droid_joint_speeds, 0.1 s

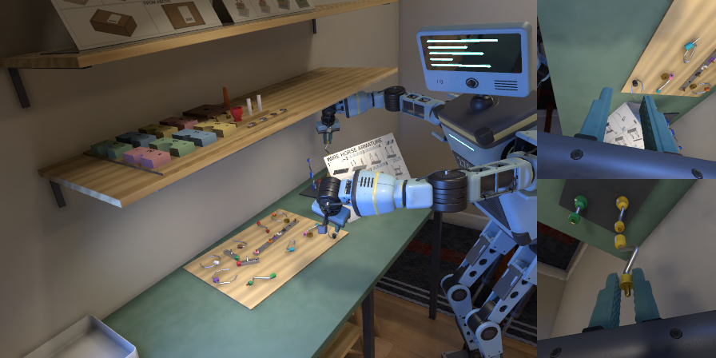R joints 133 69 -118 62 -99 81 -101, 493 -708 210, 2 -35 -94, 100 7 -1, 15. L joints 117 24 -99 52 129 -77 70, 639 134 215, -8 -53 -85, 75 -59 29, 32. Torso joints 437. Base. Camera 831 1293 916, 0 -92 -40, -99 6 -12

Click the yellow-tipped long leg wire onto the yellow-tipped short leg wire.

[0.01, 0.01, 0.00, 0.01, 0.00, 0.00, 0.00, 1.00, 0.00, 0.01, 0.00, 0.02, 0.00, 0.01, 0.01, 0.71, 0.000, 0.000, 0.000, 0.00]
